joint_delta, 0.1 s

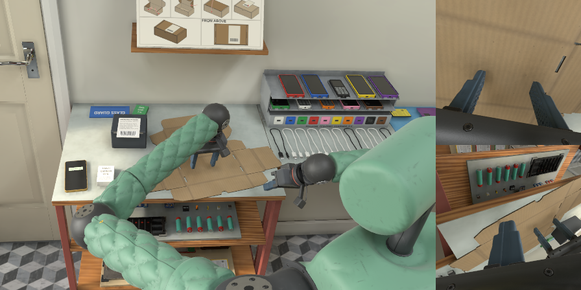R joints 75 56 -91 135 40 -59 91, 642 -112 66, 56 38 -73, -11 92 39, 0. L joints 66 24 -68 92 59 -102 59, 841 31 32, 14 8 -99, 1 100 9, 62. Torso joints 620. Base. Camera -291 508 1062, 72 -33 -61, -36 -93 8

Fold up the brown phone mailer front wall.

R451499485537347482566501 L497503489500498513503500 B500500500
